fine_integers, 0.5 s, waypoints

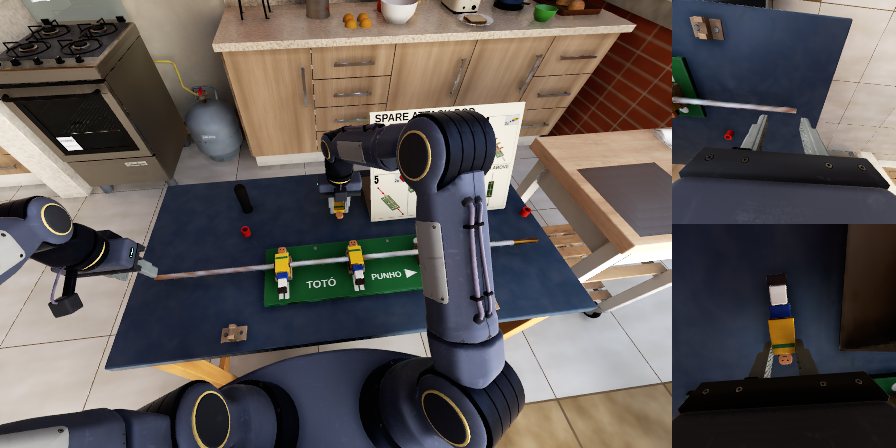R 553 -84 29, 1 0 -100, -4 -100 0, 31. L 345 355 140, 21 0 -98, 1 100 0, 46. Base. Camera 46 -9 637, 59 -8 -80, -13 -99 0
55328,-8358,2904,-31398,648,-91,3102,34512,35462,13958,97,29333,-39,4600,0,0,0

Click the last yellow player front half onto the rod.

46990,-9151,7508,-27888,14506,-11,0,34481,35479,13961,96,29330,-43,4600,-2,10,1
